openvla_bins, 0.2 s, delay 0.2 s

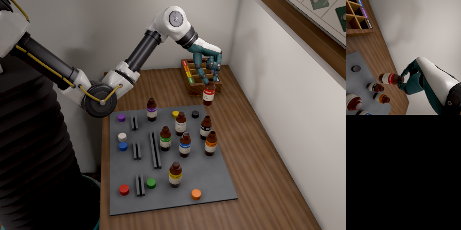R 120 -116 908, 19 95 25, 90 -27 35, 6, tips 15 32 124, 15 61 125, 6 45 63, -10 42 56, -22 42 51. Base. Camera 735, 3 -74 -67

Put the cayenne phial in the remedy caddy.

124 103 156 129 108 111 0 128 128 128 128 128 128 128 128 128 128 128 128 128 128 128 128 128 128
